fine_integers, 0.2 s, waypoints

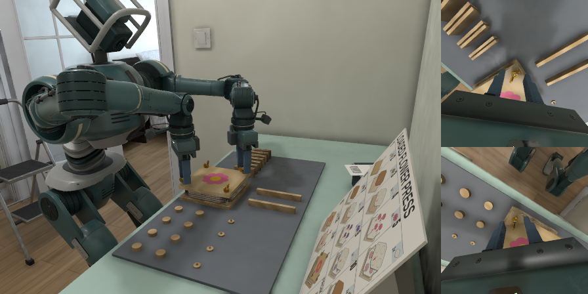R 346 -72 840, 0 -1 -100, -69 73 0, 39. L 476 57 838, 0 0 -100, 69 -73 1, 39. Base. Camera 818 -813 1232, -41 85 -33, 91 42 -4
34600,-7157,83951,11635,-29156,91,3895,47559,5672,83814,29142,11601,43,3894,0,0,0

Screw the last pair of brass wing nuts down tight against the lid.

34550,-7113,83944,23155,-21181,0,3894,47567,5679,83802,21217,23116,-19,3894,39,-7,0
